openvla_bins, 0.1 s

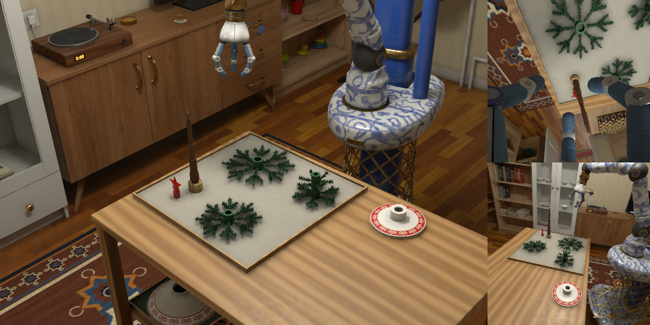R -30 -272 1933, -3 92 38, 1 38 -92, 57, tips 0 -41 146, 30 17 146, -30 17 146. Base. Camera 1123, -5 -85 -53

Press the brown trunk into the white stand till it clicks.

121 133 122 126 140 136 94 128 129 128 128 128 128 128 128 128 128 128 128
